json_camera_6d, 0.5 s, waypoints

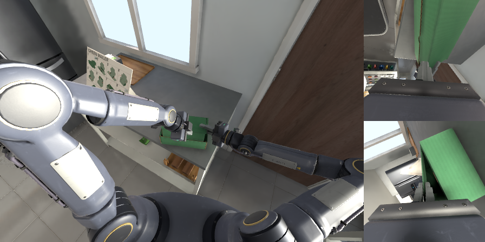R 101 31 730, -80 -32 51, -1 86 52, 6. L 33 51 655, 43 32 85, 12 -95 29, 0. Base. Head 8 52. Camera 705, 0 -62 -79
{"right": {"position": [0.101, 0.031, 0.730], "rotation": [0.606, -0.406, 0.684, -0.010, 0.856, 0.517], "gripper": 0.006}, "left": {"position": [0.033, 0.051, 0.655], "rotation": [-0.897, 0.026, 0.441, 0.117, -0.949, 0.294], "gripper": 0.000}, "base": [0.000, 0.000, 0.000], "head": [0.141, 0.906]}

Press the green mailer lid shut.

{"right": {"position": [0.100, 0.033, 0.732], "rotation": [0.606, -0.404, 0.686, -0.005, 0.860, 0.511], "gripper": 0.001}, "left": {"position": [0.011, 0.011, 0.692], "rotation": [-0.925, 0.071, 0.373, 0.117, -0.881, 0.459], "gripper": 0.000}, "base": [0.000, 0.000, 0.000], "head": [0.140, 0.905]}
